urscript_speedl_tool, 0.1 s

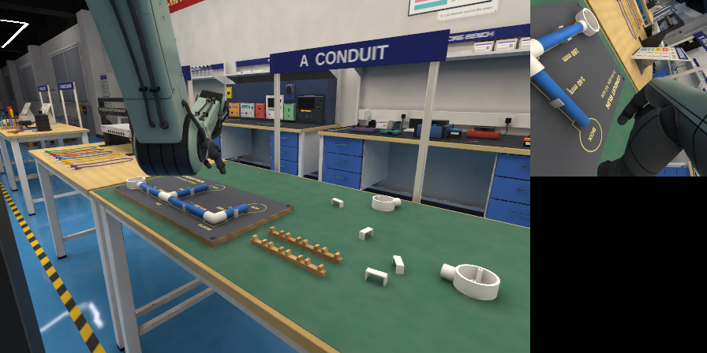R -175 235 971, 29 90 33, -67 -5 74, 43, tips 20 12 148, 20 97 150, 8 51 88, -13 49 79. Camera 337, 0 27 96, 100 1 0

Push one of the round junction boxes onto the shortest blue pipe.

speedl(in_tool([-0.162, -0.204, 0.059, 0.17, -0.03, 0.32]), a=5)
rq_move(138)
set_thumb([0.000, 0.000, 0.000])
set_index([0.000, 0.000, 0.000])
set_middle([0.000, 0.000, 0.000])
set_ring([0.000, 0.000, 0.000])
